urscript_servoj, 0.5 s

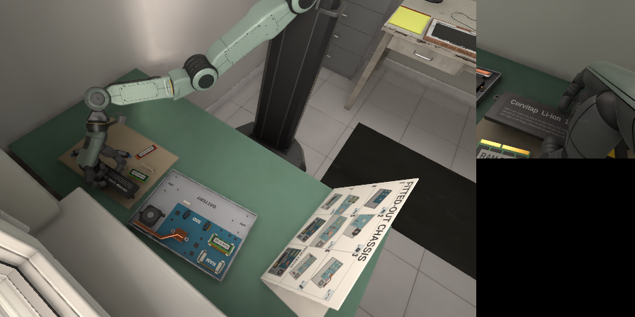R joints 32 51 46 39 -74 -25, 789 -253 29, 3 42 -91, 100 -3 1, 29, tips 22 23 130, 22 89 132, 8 53 85, -13 49 76. Torso joints 514. Base. Camera 991 291 836, -52 -24 -82, -51 86 7
servoj([0.5606, 0.8917, 0.8024, 0.6721, -1.2983, -0.4339])
rq_move(192)
set_thumb([0.022, 0.023, 0.130])
set_index([0.022, 0.089, 0.132])
set_middle([0.008, 0.053, 0.085])
set_ring([-0.013, 0.049, 0.076])
set_torso([0.514])
set_base([0.000, 0.000, 0.0000])

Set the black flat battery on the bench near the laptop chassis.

servoj([0.5609, 0.8946, 0.8333, 0.6672, -1.3248, -0.4134])
rq_move(225)
set_thumb([0.022, 0.030, 0.130])
set_index([0.023, 0.083, 0.130])
set_middle([0.008, 0.053, 0.083])
set_ring([-0.013, 0.050, 0.073])
set_base([0.000, 0.000, 0.0006])
